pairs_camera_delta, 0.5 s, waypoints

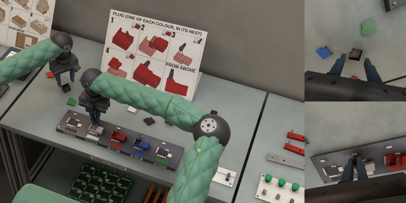R -224 66 1957, -5 69 72, 93 29 -21, 11. L -364 -85 2099, -5 69 73, -85 36 -40, 49. Base. Camera 1532, 5 -68 -73

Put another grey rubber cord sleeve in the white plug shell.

R: position x=-1 y=+7 z=+9 rotation rx=+0.0 ry=+0.3 rz=+0.4 grip=-11 | L: position x=+0 y=+0 z=+0 rotation rx=+0.1 ry=-0.4 rz=-0.4 | base forward=+0 left=+0 turn_left=+0.0
